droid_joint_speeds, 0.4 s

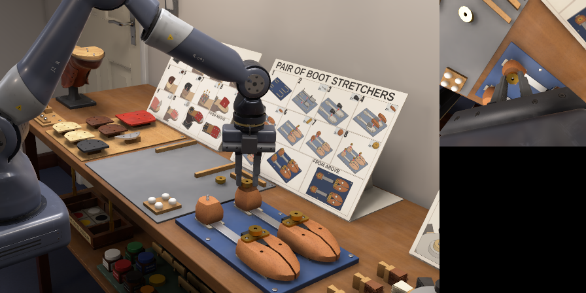R joints 31 44 75 0 61 -81, 496 -263 75, -1 0 -100, 77 -63 0, 24. Torso joints 456. Base. Camera -248 -1079 577, 59 72 -36, 78 -63 2

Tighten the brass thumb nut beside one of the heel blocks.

[0.01, 0.01, -0.01, 0.02, 0.02, 2.10, 1.00, 0.000, 0.000, 0.000, 0.000]
